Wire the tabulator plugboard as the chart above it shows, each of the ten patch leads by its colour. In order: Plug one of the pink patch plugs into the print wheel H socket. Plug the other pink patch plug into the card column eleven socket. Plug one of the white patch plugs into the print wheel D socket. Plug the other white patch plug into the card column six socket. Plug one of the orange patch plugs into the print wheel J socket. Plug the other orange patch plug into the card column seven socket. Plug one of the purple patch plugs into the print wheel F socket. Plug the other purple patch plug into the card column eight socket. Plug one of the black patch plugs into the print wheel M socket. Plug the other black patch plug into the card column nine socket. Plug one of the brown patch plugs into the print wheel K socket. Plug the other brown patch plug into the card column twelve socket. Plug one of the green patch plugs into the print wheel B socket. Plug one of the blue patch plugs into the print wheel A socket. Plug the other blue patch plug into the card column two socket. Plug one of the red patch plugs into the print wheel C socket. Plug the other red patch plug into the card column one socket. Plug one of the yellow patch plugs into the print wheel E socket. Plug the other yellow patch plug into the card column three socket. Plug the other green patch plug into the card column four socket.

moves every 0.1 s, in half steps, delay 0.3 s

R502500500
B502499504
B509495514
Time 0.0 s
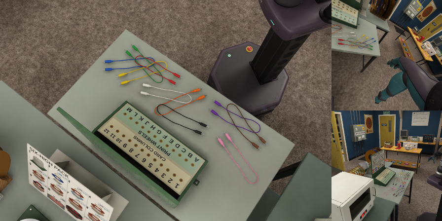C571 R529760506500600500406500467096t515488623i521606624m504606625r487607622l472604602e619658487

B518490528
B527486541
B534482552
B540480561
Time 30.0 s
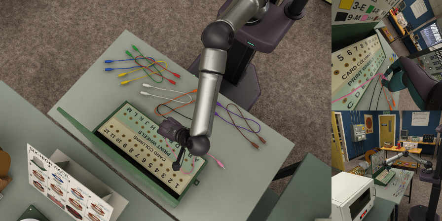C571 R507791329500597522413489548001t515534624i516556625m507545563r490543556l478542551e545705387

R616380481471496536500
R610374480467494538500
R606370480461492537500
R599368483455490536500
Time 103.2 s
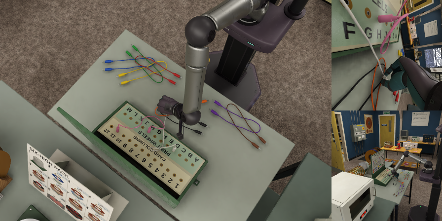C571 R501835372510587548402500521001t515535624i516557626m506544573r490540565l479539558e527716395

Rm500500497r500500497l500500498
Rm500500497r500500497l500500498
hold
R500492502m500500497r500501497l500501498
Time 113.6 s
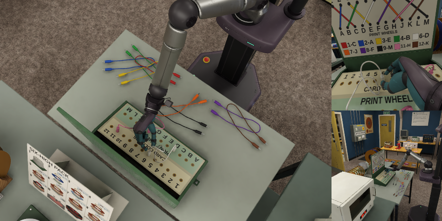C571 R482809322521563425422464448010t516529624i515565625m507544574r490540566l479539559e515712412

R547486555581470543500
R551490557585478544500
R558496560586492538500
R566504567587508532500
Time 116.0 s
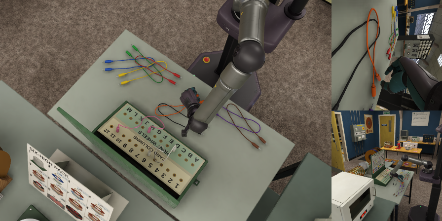C571 R532832382546572552425500567010t515529624i515565625m507544574r490540566l479539559e566719373

hold
hold
R500510502
R500520502500498502500
R500524502
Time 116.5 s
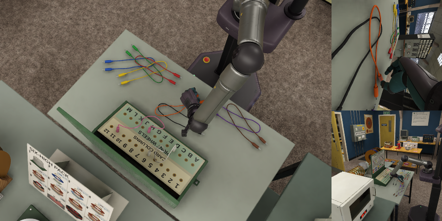C571 R532833383547572552425500567010t515529624i515565625m507544574r490540566l479539559e566720372

R499520504
R498512502
hold
hold
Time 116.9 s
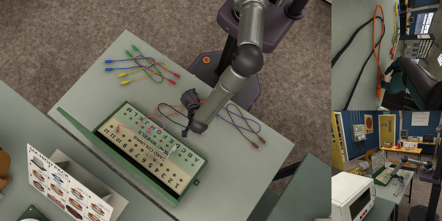C571 R532837383546572552425500566010t515529624i515565625m507544574r490540566l479539559e566723372

Rt500505500i500496500
hold
Ri500496500
Rt501505500i501495500
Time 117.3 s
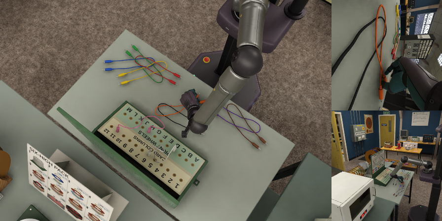C571 R532837382546572552425500566009t515530624i515564625m507544574r490540566l479539559e565723371

hold
Rt500504500i500495500
Rt501503499i501495499
Rt501510496i502489496m500500498r500500498l500500499
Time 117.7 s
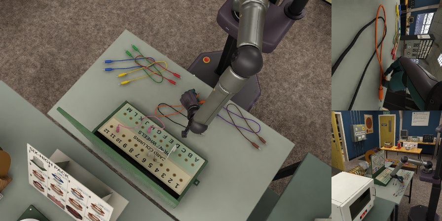C571 R532837383546572552425499566002t515535625i516560626m507544574r490540566l479539559e565723371

R501500504t502517494i503483493m500500497r500500497l500500497
Rt502518493i503482492m500500497l501500497
Ri503482493m500500497r500500497
Rt502518493m500500497r500500497l501501498
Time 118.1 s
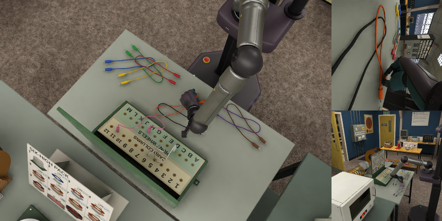C571 R532837383546572552425499566000t515536624i516558625m507544573r490540564l478540558e565723371

Rt502516494i503484494m500500497l500500498
Rt502517494i503482493m500500497r500500497l500500498
Rt502515495i503484494m500500497l500500498
Rt502514496i503485495m500500497r500501497l500501498
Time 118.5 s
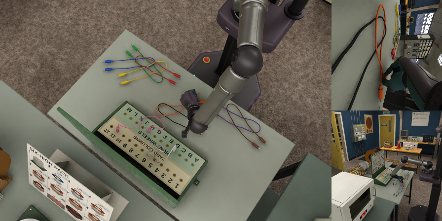C571 R532837383546572552425500566000t515537624i516558625m507544569r490540561l479540555e566723371

Rt501508498i501491497m500500497l500501498
R500494502t501509497i501490497m500500497r500501498
R498482502500502498500t502512496i502488496r500501499l500501499
R496456499t501508497i501492497m500501498r500501499l500501499
R490424499r500501499
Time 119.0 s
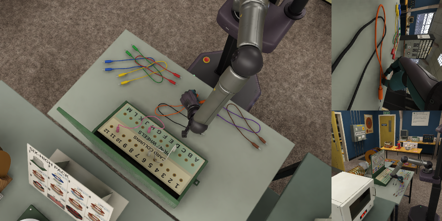C571 R532837383546572552425500566000t515536624i516558625m507544565r490541558l478541552e566723371

R479394491498498500500r500501499e500422526
R464368485496494499500r500501499
R447354475492484499500
R436350469488470498500
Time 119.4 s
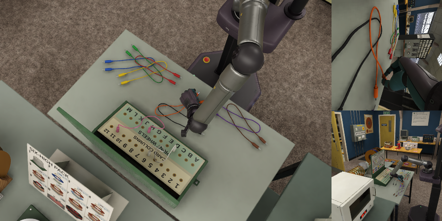C571 R531829382547572552425500567001t515536624i516558625m507545563r490542556l478542551e566715374

R432354465482454496500t501509497i501491497
R434360465479442493500
R438368467475432491500t501508498i501492498
R443374470476424487500
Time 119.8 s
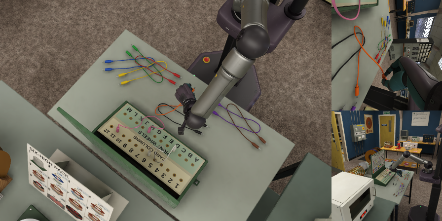C571 R522806378541574553419504558001t515536624i516558625m507545563r490543556l478542551e567698382

R453378475476420485500t501509497i501491497
R462378481476416483500t501511497i502489496
R472376486476416483500t501513496i502487495
R481372491476416483500t502515495i503486495
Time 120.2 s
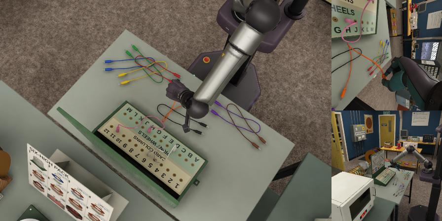C571 R512785372525579555404515522001t515536624i516559626m507545563r490543556l478542551e570681396

R485366494476418485500t502517494i503484494
R488362496476420487500t502518493i503483493
R490356499475424489500i502482493
R492352501475426489500
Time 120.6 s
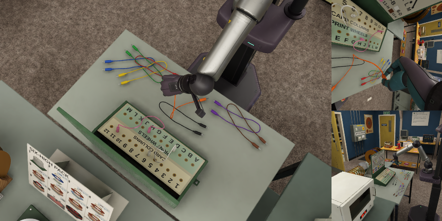C571 R506765369508585552407525473000t515536624i516558625m507545562r490543556l478542551e572666417

R494346503473430490500
R495340505469436492500
R497338510461444493500
R498336512455450490500
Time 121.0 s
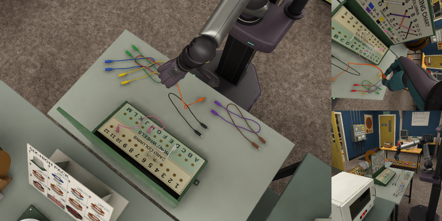C571 R504742367494592540429524434000t515537624i516558625m507545562r490543556l478542551e575659437

R498336514450458485500
R496338514444464478500
R496340516441474472500
R495344520438482463500
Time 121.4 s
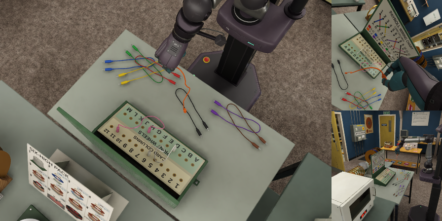C571 R503716368490598516455510411000t515537624i516558625m507545562r490543556l478542551e580657449

R502360533437490455500
R513384554439500445500
R524432576441510442500
R536492592445518442500
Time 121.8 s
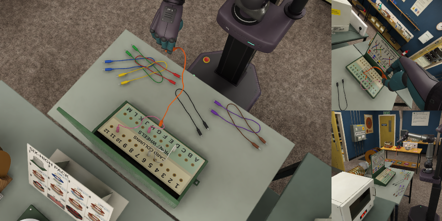C571 R503690369506598483467486407000t515537624i516558625m507545562r490543556l478542551e580657450

R540552592455520447500
R537600582463518457500
R530634565476512469500t502514495i503485494
R522656545486508482500t502512496i502486495
